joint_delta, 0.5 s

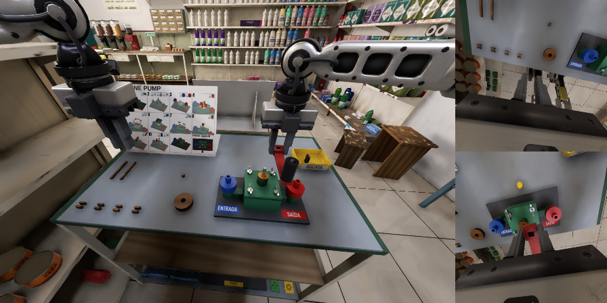R joints 113 38 -103 99 -72 89 66, 443 -157 205, 0 0 -100, -14 -99 0, 26. L joints 130 47 -112 104 -63 92 45, 413 211 262, 1 0 -100, -13 -99 0, 16. Torso joints 366. Base. Head -3 38. Camera 126 -4 451, 79 -4 -62, -5 -100 0

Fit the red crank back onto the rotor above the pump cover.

R472464480539479444566474 L501501500501500500500500 B500500500 E500499
